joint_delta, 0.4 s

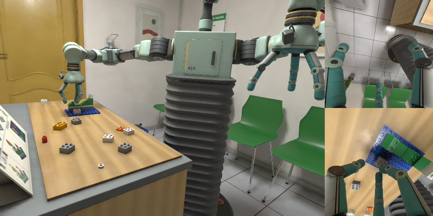R joints 110 116 -107 110 -135 114 0, 193 -611 84, 0 0 -100, -74 67 0, 27, tips 0 -45 147, 9 5 146, -9 5 146. L joints 104 44 -87 102 -121 124 -74, 481 226 250, 0 0 -100, 0 -100 0, 142, tips 0 82 147, 71 -41 147, -71 -41 147. Torso joints 339. Base. Camera 1025 23 298, -95 -20 -23, -22 97 6

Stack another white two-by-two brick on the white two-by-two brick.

R493498522501498521489501t500501500i500500500m500500500 L501500500500500501500500 B500500500
